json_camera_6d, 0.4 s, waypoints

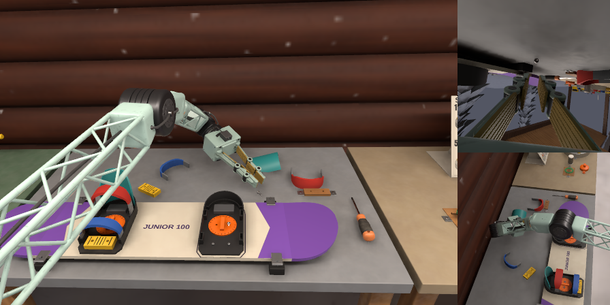R 95 91 1132, 61 63 -48, 78 -34 53, 21. Camera 717, -3 -86 -51
{"arm": {"position": [0.095, 0.091, 1.132], "rotation": [-0.168, 0.697, 0.697, 0.775, -0.344, 0.530], "gripper": 0.021}}

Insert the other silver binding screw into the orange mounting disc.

{"arm": {"position": [0.094, 0.120, 1.151], "rotation": [-0.164, 0.703, 0.692, 0.772, -0.345, 0.533], "gripper": 0.021}}
